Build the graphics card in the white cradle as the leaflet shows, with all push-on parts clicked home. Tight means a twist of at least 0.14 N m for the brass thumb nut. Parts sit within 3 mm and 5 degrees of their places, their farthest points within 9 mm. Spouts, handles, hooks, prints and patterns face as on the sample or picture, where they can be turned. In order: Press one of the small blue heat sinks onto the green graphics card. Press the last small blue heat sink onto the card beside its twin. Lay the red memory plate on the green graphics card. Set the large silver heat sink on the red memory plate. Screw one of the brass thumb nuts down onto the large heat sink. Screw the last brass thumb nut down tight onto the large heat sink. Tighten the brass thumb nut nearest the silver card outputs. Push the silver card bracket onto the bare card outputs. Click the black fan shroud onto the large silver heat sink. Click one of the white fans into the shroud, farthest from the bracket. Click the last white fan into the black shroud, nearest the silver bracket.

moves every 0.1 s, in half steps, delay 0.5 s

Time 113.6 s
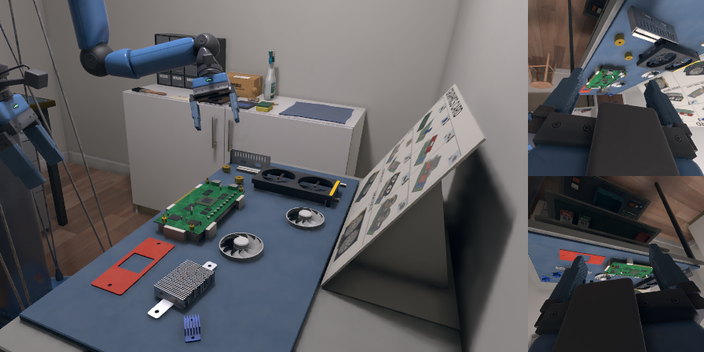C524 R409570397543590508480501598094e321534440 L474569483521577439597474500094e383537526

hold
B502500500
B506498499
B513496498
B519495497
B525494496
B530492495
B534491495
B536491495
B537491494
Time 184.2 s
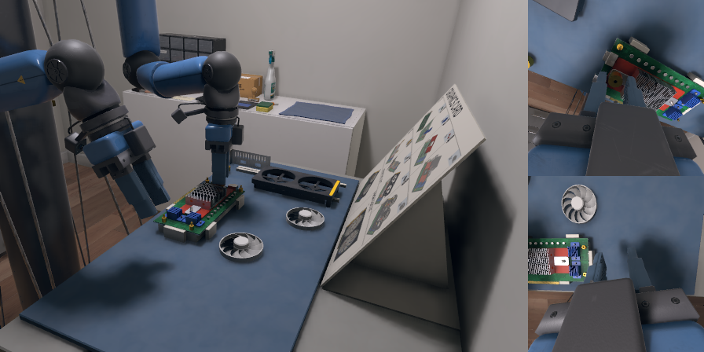C524 R461573377546588490478500402034e358534400 L481586435500600500501500400029e425538491

L500502500500406500500
L500506500500426500500
L500508500500452500500
L498504501500476500500
hold
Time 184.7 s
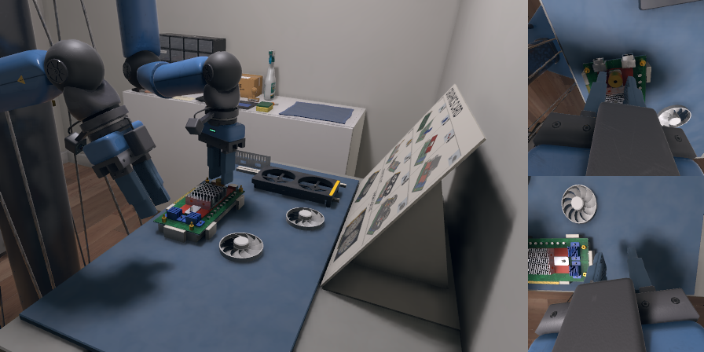C524 R461573377546588490478500402034e358534400 L481586435500600500581500442029e426538491

hold
L500500500500500500481
hold
hold
hold
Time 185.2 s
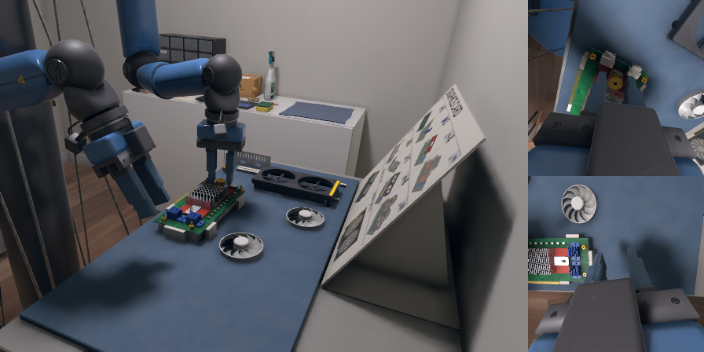C524 R461573377546588490478500402034e358534400 L481587435500600500599500488029e426538491

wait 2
L500500500500508500500
L500500500499542498500
L500502500499576498500
L500502500500592500500
L500502500500596500500
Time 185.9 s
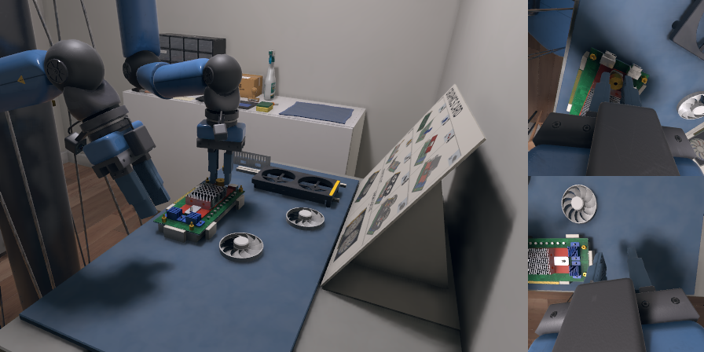C524 R461573377546588490478500402034e358534400 L481587435500600500599500488020e425538491

L500502500499596498500
L500502500500596500500
L500502500500596500500
L500502500497596500500
L500502500498596501500
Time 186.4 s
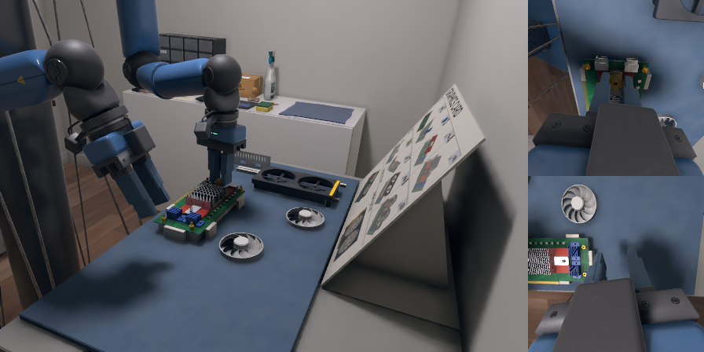C524 R461573377546588490478500402034e358534400 L481587435500600500582500443020e426538491

L500502500500596500500
L500502500498594501500
L500502500498594501500
L500502500498596501500
L499502498498596501500
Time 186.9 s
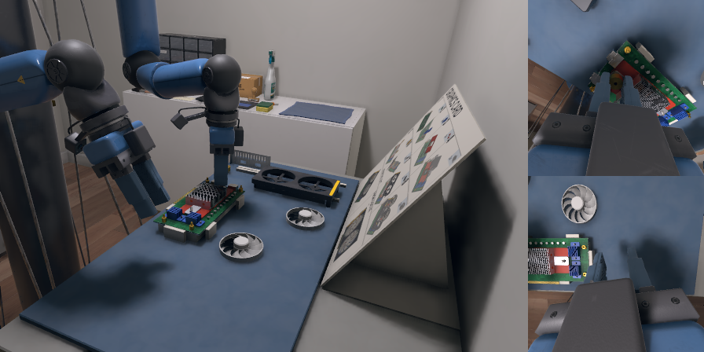C524 R461573377546588490478500402034e358534400 L481587435500600500504500400020e425538491

L499502498498596501500
L499502498498596501500
L500502500500596500500
L500502500500596500500
L500502500500596500500
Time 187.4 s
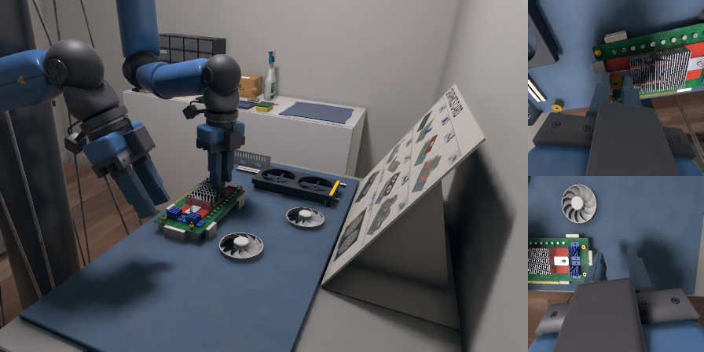C524 R461573377546588490478500402034e358534400 L481587435500600500424500435020e425538491

L500502500500588500510
L499502498500554500508
L499502498500520500500
hold
hold
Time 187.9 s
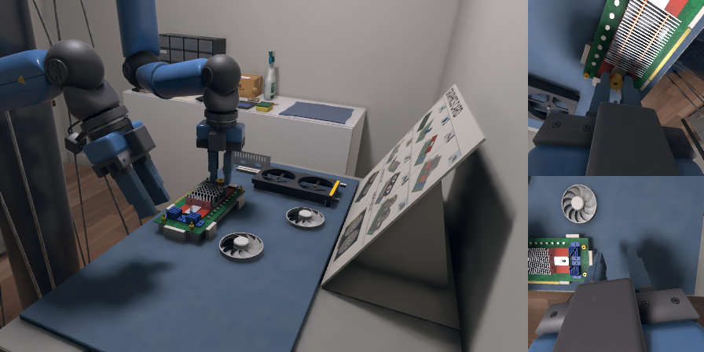C524 R461573377546588490478500402034e358534400 L481587435501600500402501521020e425538491

hold
L501494502500484500500
L501490502500464500500
L500490500500438500500
L499494498500414500500
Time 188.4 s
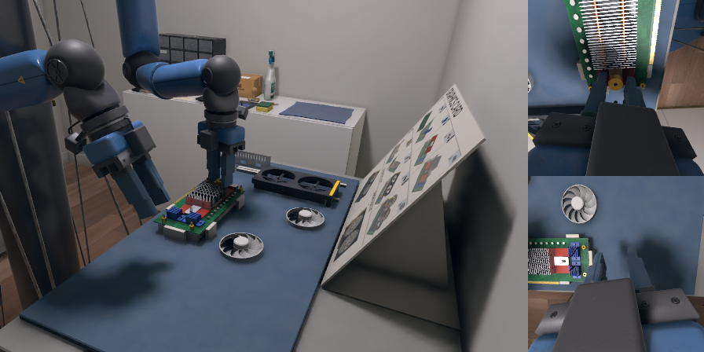C524 R461573377546588490478500402034e358534400 L481588434500600500420500560028e425538491

L500496500500404500500
L500498500500404500500
L500500500498404501500
L500500500498402501500
L500500500500402500500
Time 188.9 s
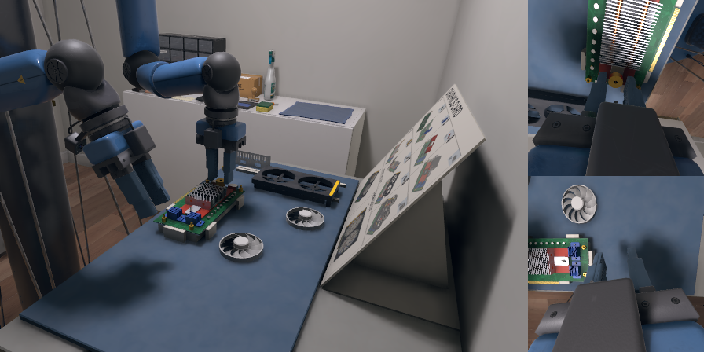C524 R461573377546588490478500402034e358534400 L481586435500600500404500528028e425538491

L500500500500402500500
L500500500500402500500
L500500500500404500500
L500500500500404500500
L500498500500402500500
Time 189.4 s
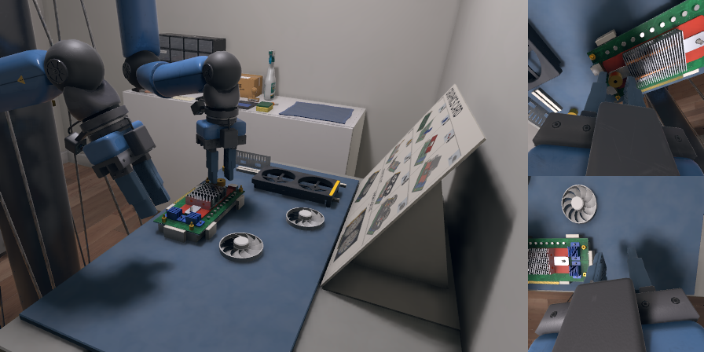C524 R461573377546588490478500402034e358534400 L481586435500600500420500440028e425538491

L500498500500402500500
L500500500498402501500
L500500500498402501500
L498500501500404500500
L500502500500404500500
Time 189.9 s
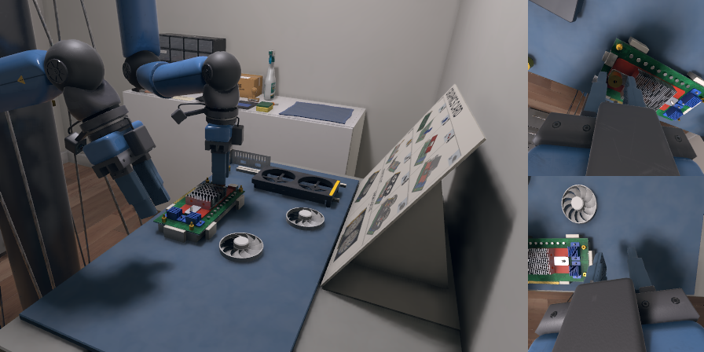C524 R461573377546588490478500402034e358534400 L481586435500600500500500400028e425538491

L500504500500406500500
L500506500500426500500
L500506500500452500500
L500504500500478500500
L500502500500494500500
